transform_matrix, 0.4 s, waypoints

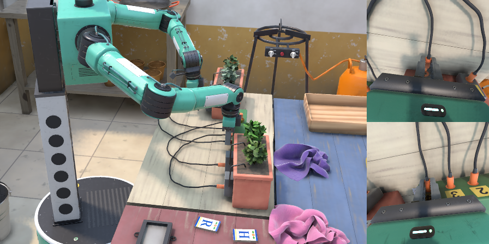R 562 -415 45, -1 1 -100, 34 94 1, 13. L 513 -69 48, 12 -5 -99, 36 93 0, 13. Base. Camera 48 -1987 1066, 18 85 -50, 98 -20 1
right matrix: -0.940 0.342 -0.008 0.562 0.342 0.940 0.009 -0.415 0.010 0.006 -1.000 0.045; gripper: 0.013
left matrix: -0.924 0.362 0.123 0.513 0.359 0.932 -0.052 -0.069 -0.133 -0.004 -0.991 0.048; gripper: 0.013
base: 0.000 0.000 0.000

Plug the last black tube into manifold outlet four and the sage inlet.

right matrix: -0.940 0.341 -0.001 0.564 0.341 0.940 0.009 -0.415 0.004 0.008 -1.000 0.045; gripper: 0.026
left matrix: -0.924 0.363 0.123 0.513 0.359 0.932 -0.052 -0.069 -0.134 -0.003 -0.991 0.048; gripper: 0.000
